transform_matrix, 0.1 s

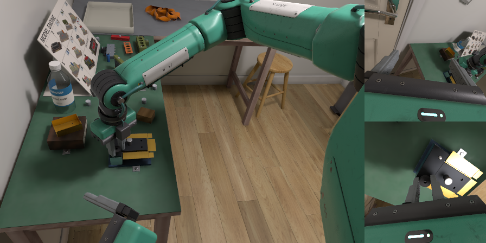R 553 -296 790, 0 0 -100, -45 -89 0, 23. L 470 28 984, 86 -31 -40, -17 -92 35, 110. Base. Camera 318 155 1379, 10 -72 -69, -97 -23 10
right matrix: 0.892 -0.453 0.005 0.553 -0.453 -0.892 -0.004 -0.296 0.006 0.001 -1.000 0.790; gripper: 0.023
left matrix: 0.477 -0.171 0.862 0.470 0.233 -0.921 -0.312 0.028 0.848 0.349 -0.399 0.984; gripper: 0.110
base: 0.000 0.000 0.000

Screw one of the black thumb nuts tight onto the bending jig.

right matrix: 0.595 -0.804 0.001 0.552 -0.804 -0.595 -0.004 -0.295 0.004 0.002 -1.000 0.789; gripper: 0.017
left matrix: 0.476 -0.172 0.863 0.470 0.234 -0.921 -0.312 0.028 0.848 0.350 -0.398 0.984
